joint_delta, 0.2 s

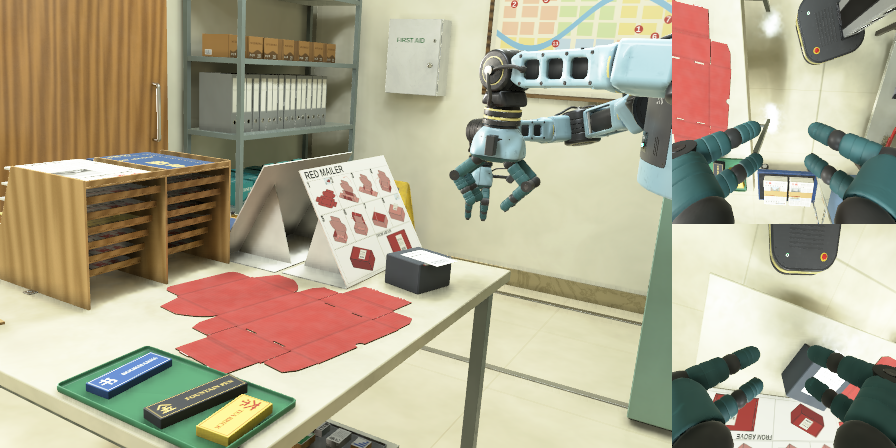R joints 50 65 -59 109 81 -83 -52, 439 -266 153, 0 17 -99, -1 99 17, 42, tips 19 -29 115, 19 29 116, -19 29 116, -19 -29 116. L joints 129 67 -123 117 105 -84 26, 422 279 298, 2 -4 -100, -95 32 -3, 42, tips 19 29 115, 19 -29 117, -19 -29 117, -19 29 116. Torso joints 773. Base. Camera 458 1392 516, 19 -95 -23, -98 -21 5

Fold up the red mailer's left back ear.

R500500500499500500500478t500512493i500485492m500485492r500516492 L405512493497449602183479t500488494i500515493m500515493r500485493
